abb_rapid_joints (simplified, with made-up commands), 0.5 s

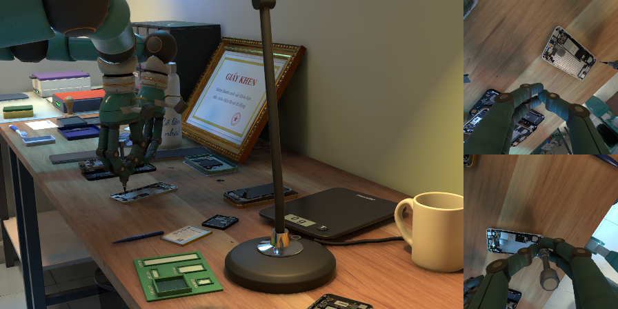R joints 118 57 -93 103 97 -74 -138, 504 -117 73, 0 0 -100, -89 -46 0, 4, tips 0 -11 145, 12 8 146, -12 12 145. L joints 108 27 -70 47 -81 95 -95, 581 20 57, -28 -12 -95, -70 -65 29, 0, tips 0 4 145, 12 -4 146, -12 -5 146. Torso joints 382. Base. Camera 172 -1256 391, 43 87 -25, 90 -45 -2
T_ROB_R: MoveAbsJ [118.0,57.4,-92.6,102.8,96.9,-74.1,-138.0], v10, fine, tool0;
T_ROB_R: g_MoveTo 3.7;
T_ROB_R: Set_thumb [0.0,-10.6,144.9];
T_ROB_R: Set_index [11.5,8.4,146.1];
T_ROB_R: Set_middle [-11.5,12.1,145.5];
T_ROB_L: MoveAbsJ [107.7,26.8,-70.0,46.6,-80.6,94.9,-94.8], v10, fine, tool0;
T_ROB_L: g_MoveTo 0.0;
T_ROB_L: Set_thumb [0.0,4.3,144.6];
T_ROB_L: Set_index [11.5,-3.9,146.2];
T_ROB_L: Set_middle [-11.5,-5.1,145.9];
Set_torso [382.5];
Set_base [0.0,0.0,0.0];

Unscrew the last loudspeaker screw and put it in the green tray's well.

T_ROB_R: MoveAbsJ [119.6,58.0,-94.1,104.1,97.6,-73.3,-78.4], v20, fine, tool0;
T_ROB_R: g_MoveTo 0.0;
T_ROB_R: Set_thumb [0.0,9.5,133.8];
T_ROB_R: Set_index [11.5,-1.6,141.1];
T_ROB_R: Set_middle [-11.5,-9.0,134.5];
T_ROB_L: MoveAbsJ [108.1,27.1,-69.9,47.2,-80.5,95.1,-94.4], v10, fine, tool0;
T_ROB_L: Set_thumb [0.0,2.7,144.0];
T_ROB_L: Set_index [11.5,-2.6,145.5];
T_ROB_L: Set_middle [-11.5,-4.1,145.5];
Set_torso [379.7];
Set_base [0.2,0.0,0.0];
